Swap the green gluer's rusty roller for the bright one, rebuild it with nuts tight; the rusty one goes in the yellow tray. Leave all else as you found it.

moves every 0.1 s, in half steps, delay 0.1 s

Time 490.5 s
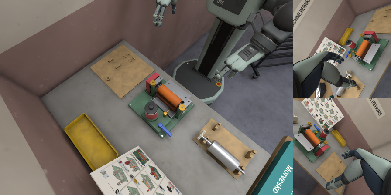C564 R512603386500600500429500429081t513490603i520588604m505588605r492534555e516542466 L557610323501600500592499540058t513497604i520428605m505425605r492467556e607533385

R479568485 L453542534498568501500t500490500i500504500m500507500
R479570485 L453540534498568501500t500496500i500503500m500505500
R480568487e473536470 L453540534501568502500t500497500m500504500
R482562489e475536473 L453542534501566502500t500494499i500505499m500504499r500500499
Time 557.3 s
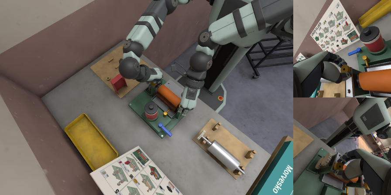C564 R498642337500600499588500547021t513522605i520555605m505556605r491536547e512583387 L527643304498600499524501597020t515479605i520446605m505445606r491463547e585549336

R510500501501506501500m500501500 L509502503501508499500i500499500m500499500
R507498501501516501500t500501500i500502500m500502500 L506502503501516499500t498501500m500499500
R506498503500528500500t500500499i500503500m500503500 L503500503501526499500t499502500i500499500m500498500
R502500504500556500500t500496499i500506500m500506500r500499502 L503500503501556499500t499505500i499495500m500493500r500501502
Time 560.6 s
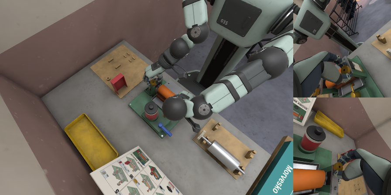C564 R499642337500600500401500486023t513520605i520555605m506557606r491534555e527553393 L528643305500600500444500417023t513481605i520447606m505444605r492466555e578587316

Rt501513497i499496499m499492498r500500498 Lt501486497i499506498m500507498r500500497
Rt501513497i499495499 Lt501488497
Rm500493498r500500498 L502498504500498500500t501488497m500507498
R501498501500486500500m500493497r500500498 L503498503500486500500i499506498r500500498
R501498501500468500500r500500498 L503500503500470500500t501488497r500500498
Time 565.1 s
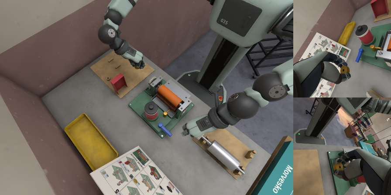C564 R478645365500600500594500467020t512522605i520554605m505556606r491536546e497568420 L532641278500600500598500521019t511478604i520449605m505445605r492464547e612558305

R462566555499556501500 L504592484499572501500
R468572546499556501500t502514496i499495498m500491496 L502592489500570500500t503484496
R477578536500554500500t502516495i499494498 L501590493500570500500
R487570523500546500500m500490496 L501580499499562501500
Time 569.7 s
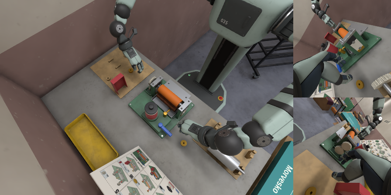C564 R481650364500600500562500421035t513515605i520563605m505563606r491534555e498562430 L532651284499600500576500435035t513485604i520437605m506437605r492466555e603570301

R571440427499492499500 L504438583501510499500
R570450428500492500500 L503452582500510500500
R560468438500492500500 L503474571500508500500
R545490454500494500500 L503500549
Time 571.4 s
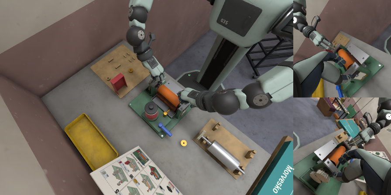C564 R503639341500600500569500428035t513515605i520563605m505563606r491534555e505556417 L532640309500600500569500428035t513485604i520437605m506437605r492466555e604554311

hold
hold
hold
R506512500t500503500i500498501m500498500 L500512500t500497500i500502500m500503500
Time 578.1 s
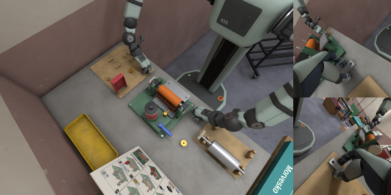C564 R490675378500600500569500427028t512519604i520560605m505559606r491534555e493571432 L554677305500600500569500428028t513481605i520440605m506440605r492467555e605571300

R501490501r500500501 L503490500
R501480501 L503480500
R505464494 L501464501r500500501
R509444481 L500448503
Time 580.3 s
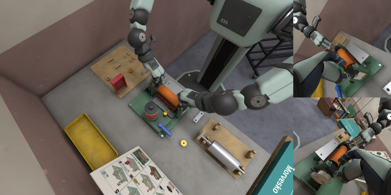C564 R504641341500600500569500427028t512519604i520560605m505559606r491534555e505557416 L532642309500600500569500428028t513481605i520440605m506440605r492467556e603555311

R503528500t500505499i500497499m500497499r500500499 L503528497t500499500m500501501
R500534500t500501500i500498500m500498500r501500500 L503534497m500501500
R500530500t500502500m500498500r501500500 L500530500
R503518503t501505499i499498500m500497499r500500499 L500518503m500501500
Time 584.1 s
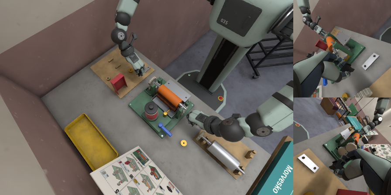C564 R481660365500600500569500427017t513525604i520554605m505555605r492536547e495568426 L543663294500600500569500428017t513474604i520445605m505445606r492465547e604569302

R496544510 L503546500
R501526501 L501526501
R503512500 L503512503
R503504500 L503504503
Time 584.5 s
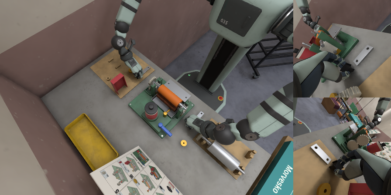C564 R478672368500600500569500427017t513525604i520554605m505555605r492536547e492576425 L543674294500600500569500428017t513474604i520445605m505445606r492465547e601577300

hold
L501502501
hold
hold
L501500501
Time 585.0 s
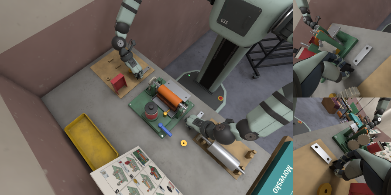C564 R478672368500600500569500427017t513525604i520554605m505555605r492536547e492576425 L543674294500600500569500428017t513475604i520445605m505445605r492465547e601577300

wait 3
Rt501509497i499495498m500495498 Lt501490497i499505499m500505498
Rt500502500i500499500m500499500 Lt500498500i500501500m500501500
Rt500499500i500501500m500501500 Lt500501500i500499500m500499500
hold
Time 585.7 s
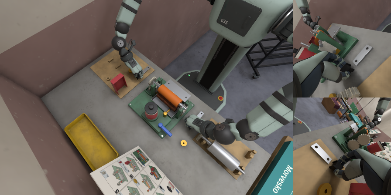C564 R478672367500600500569500427018t513524604i520554605m505554605r492536547e492576425 L543674294500600500569500428018t513475604i520445605m505445605r492465547e601577300

Ri500501500m500501500 Li500499500m500499500
Rt500499500i500502500m500501500 Lt500501500i500499500m500499500
Rt500498500i500503500m500503500 Lt500504500i500495500m500496500
Lt500509500i500492500m500493500r500501503
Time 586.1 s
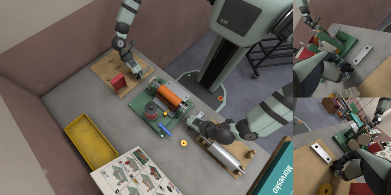C564 R478672367500600500568500427022t512522604i520557605m505556605r492536547e492576425 L543675294500600500569500428022t512477605i520443605m505443606r492465547e601577300

Ri500502500r500499501 Lt500511500i500490500m500490500r500501504
Rr500499504 Lt500512500i500489500m500489500r500500506
Rt500499500r500498505 Lt500510500i500491500m500491500r500501505
Rr500498505 Li500495500r500501504
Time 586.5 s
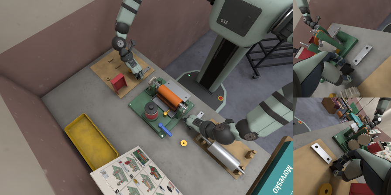C564 R478672368500600500568500427026t512521604i520559605m505559605r492535549e492576425 L543675294500600500569500428046t512489605i520431605m505431606r492465552e601577300

Rr500500505
hold
Lr500500501
Rr500500501
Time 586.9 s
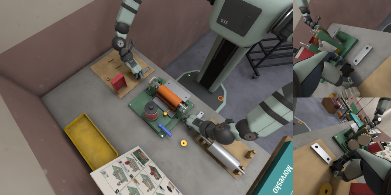C564 R478672367500600500568500427026t512520604i520559605m505559605r492534555e492576425 L543675294500600500569500428053t512494605i520428605m505428606r492466555e601577300

R501496501 L501498501
R501492501 L501494501
R501486501 L501486501
R503476500 L501476501
R503468500 L503464503500494500500
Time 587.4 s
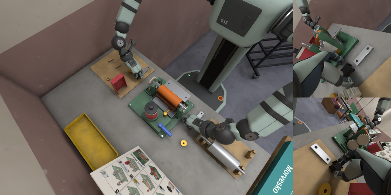C564 R478671367500600500569500427026t512520604i520559605m505559605r492534555e493575425 L543673294500600500569500428054t512494605i520428605m505428606r492466555e602576300

R504466501 L503446503500478500500
R506462500 L502424504500460500500
R508452497 L497402509500446500500
R510442493 L492388514500436500500
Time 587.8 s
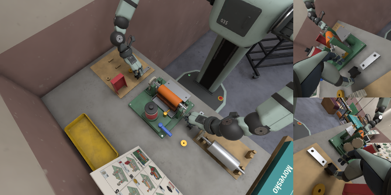C564 R478664367500600500569500427026t512520604i520559605m505559605r492534555e494571427 L543662294500600500580500440054t512494605i520428605m505428606r492466555e607566302

R511436491 L484386523500432500500
R512434490 L474392536500432500500
R512436490 L458406554500430500500
R511442491 L445432569501430499500
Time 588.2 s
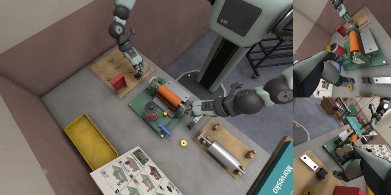C564 R481650365500600500569500427026t512520604i520559605m505559605r492534555e497563429 L539638299500600500599500485054t512494605i520428605m505428606r492466555e616546313

R510452493 L434468583501430499500
R508464494 L430506588500432500500
R507474495 L434538580501432501500
R504482496 L447556566501438501500
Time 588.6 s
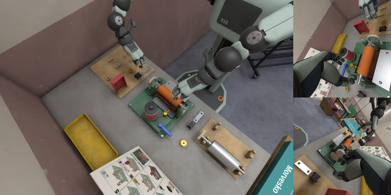C564 R483639363500600500569500427026t512520604i520559605m505559605r492534555e501557430 L523631318501600500591500542054t512494605i520428605m505428606r492466555e597538338

L468556544501452501500
L484546523501468501500e446536523
L496530507500484500500e469528498
L503518500e485518486
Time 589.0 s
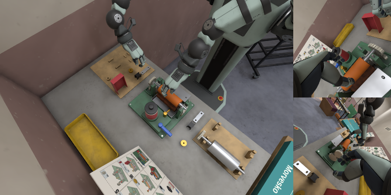C564 R482638363500600500569500427026t512520604i520559605m505559605r492534555e501556430 L516642326500600500573500569054t512494605i520428605m505428606r492466555e585545345

R506498500 L504508498e494512483
L503502500e497508486
hold
hold
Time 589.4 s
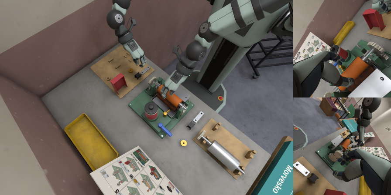C564 R483638363500600500569500427026t512520604i520559605m505559605r492534555e501556430 L516644326500600500572500569054t512494605i520428605m505428606r492466555e584547343

hold
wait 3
L504498498
R504498498
hold
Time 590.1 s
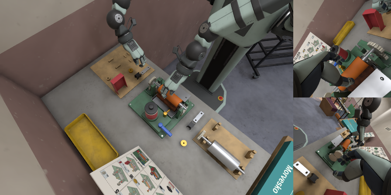C564 R483638363500600500569500427026t512520604i520559605m505559605r492534555e501556430 L516644326500600500572500569054t512494605i520428605m505428606r492466555e584547343

hold
hold
L501508501
L501520501
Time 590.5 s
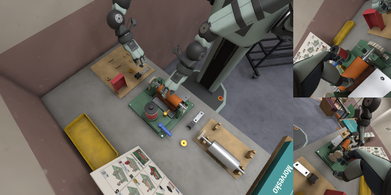C564 R483638362500600500569500427026t512520604i520559605m505559605r492534555e501556430 L516644325500600500572500569054t512494605i520428605m505428606r492466555e584547343

L501530501
L500532500e484526482
L501530501e485528475
R503498500 L503524500e488524478
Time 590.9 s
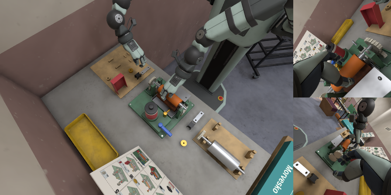C564 R483638363500600500569500427026t512520604i520559605m505559605r492534555e501556430 L515651326501600500572499569054t512494605i520428605m505428606r492466555e582550341

L503514500
hold
hold
hold
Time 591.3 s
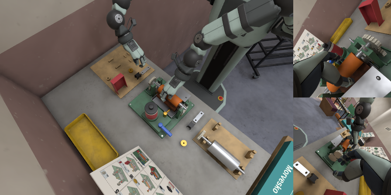C564 R483638363500600500569500427026t512520604i520559605m505559605r492534555e501556430 L515653326501600500572500569054t512494605i520428605m505428606r492466555e580553338

Lt500499500i500502500m501502500
Lt500496500i500505500m501505500
hold
Lt500496500i500505500m500505500
Lt500496500i500505500m500505500
Lt500496500i500505500m500506500
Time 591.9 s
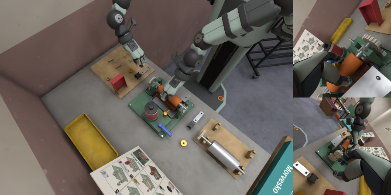C564 R483638362500600500569500427026t512520604i520559605m505559605r492534555e501556430 L515653326501600500572500569045t512491605i520433605m506433606r492466555e580553338

Lt500496500i500505500m500503500
Lt500496500i500499500m500500499
Lt500495500i500503500m500504499
Lt501483497i499509498m499510497r500500498
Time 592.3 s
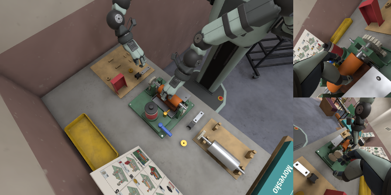C564 R483638362500600500569500427026t512520604i520559605m505559605r492534555e501556430 L515653326501600500572500569039t512487605i520435606m506435605r492466555e580553338

Lt502473492i499516496m499516495
Lt503470490i498516496m499517494r500500497
Lt503469490i498517496m499518494
L504494501r500500498
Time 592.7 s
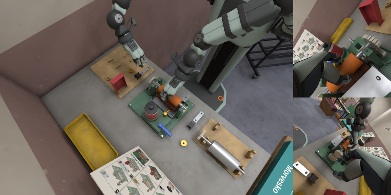C564 R483638362500600500569500427026t512520604i520559605m505559605r492534555e501556430 L515654326501600500572500569035t513485604i520437605m505437605r492466553e580553338

L506488500r500500498
L504476498r500500498
L503464500
L503454500m500517494r500500498
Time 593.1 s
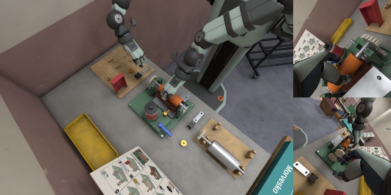C564 R483638362500600500569500427026t512520604i520559605m505559605r492534555e501556430 L516651325501600500573499569035t512485604i519437605m505437605r492466550e581552339

L507442498
L521432487
L540428472t502469490r500499499
L568440451
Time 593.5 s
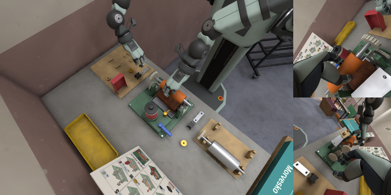C564 R483638363500600500569500427026t512520604i520559605m505559605r492534555e501556430 L518639324501600500572500569035t513485605i519437605m505438605r492466549e587545339

L592456433
L605474425r500499499
L608488425499500501500
L605502425
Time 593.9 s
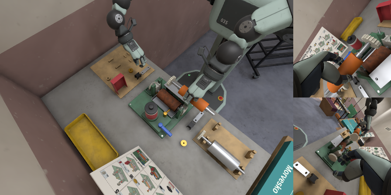C564 R483638362500600500569500427026t512520604i520559605m505559605r492534555e501556430 L538632309500600500572500569035t513485605i519437605m505438605r492465548e606537331

L603510427
L603518427
L603526427
L599536428e596546444
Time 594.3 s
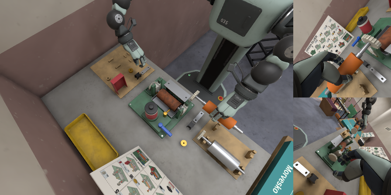C564 R483638362500600500569500427026t512520604i520559605m505559605r492534555e501556430 L560636293500600500573500569035t513485605i519437605m505438605r492465547e627538319

L594546431e590556447
L584564442e572562452
L570574451e554564457
L544570470e526556464
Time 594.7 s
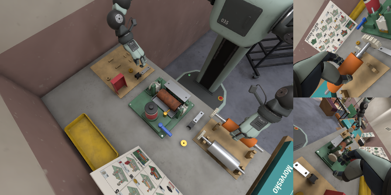C564 R483638362500600500569500427026t512520604i520559605m505559605r492534555e501556430 L580649279500600501573499569035t512486605i519437605m505438605r492465547e647550308

L521558487e503544470
L507536498e494528480
L501516501e491514489
L500504503e491506495
